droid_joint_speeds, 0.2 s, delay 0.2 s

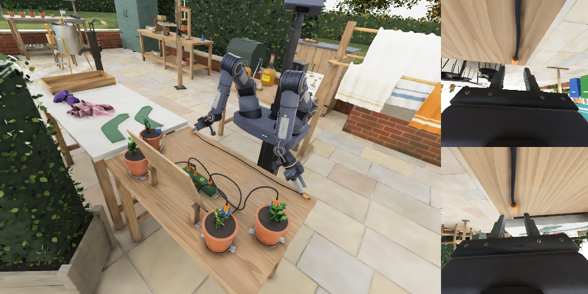R joints -24 62 -36 120 -79 34 -10, 373 -355 50, 3 -70 -71, 100 3 0, 40. L joints -13 57 -34 120 -88 37 -8, 360 408 50, -2 71 -71, -100 -3 0, 40. Torso joints 531. Base. Camera 1210 541 759, -64 -51 -57, -66 74 8

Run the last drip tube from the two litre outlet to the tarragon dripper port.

[0.04, 0.04, -0.02, -0.03, -0.05, -0.03, 0.02, 0.71, 0.03, 0.04, -0.03, -0.01, -0.13, -0.05, 0.07, 0.71, 0.000, 0.000, 0.000, 0.00]
